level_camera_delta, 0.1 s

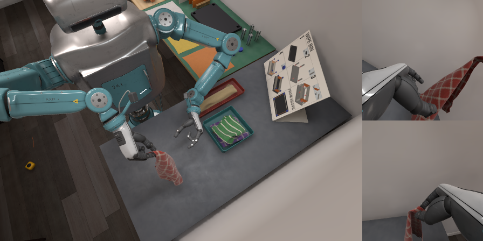R -118 598 185, 58 81 2, 3 0 -100, 0, tips 15 39 124, 16 53 125, 6 45 63. L -27 798 295, -67 11 -73, -74 1 68, 41, tips 15 -8 125, 15 -85 126, 6 -43 74. Base. Camera 1781, -4 90 44, 100 5 0

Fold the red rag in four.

R502500496500511500500t503525489i505476488m500500500 L492503499499493501488t500494500i501507500m500500499 B500500500
